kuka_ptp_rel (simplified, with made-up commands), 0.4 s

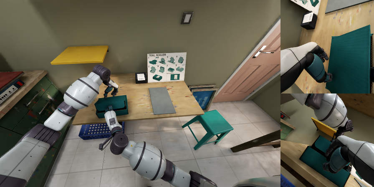R joints 24 13 -59 114 -55 -51 63, 544 184 878, 70 21 -68, 65 20 73, 30, tips 22 33 153, 30 83 155, 6 82 154. L joints 59 32 -39 95 40 -95 -10, 718 212 897, -17 43 -89, -70 58 42, 58, tips 18 -19 153, 29 -98 154, 6 -98 154. Torso joints 517. Base. Head -4 47. Camera 166 -8 1490, 68 -5 -73, -7 -100 0

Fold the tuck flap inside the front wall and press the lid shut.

R: PTP_REL {A1 -0.22, A2 0.07, A3 -0.03, A4 0.06, A5 -0.28, A6 0.07, A7 0.16}
R: GRIP(35.5)
R: SET_middle({middle_x -0.2, middle_y 2.1, middle_z 0.3})
L: PTP_REL {A1 -1.56, A2 0.91, A3 0.91, A4 1.58, A5 -0.17, A6 2.71, A7 0.07}
L: GRIP(46.1)
L: SET_thumb({thumb_x 2.7, thumb_y 1.1, thumb_z -0.7})
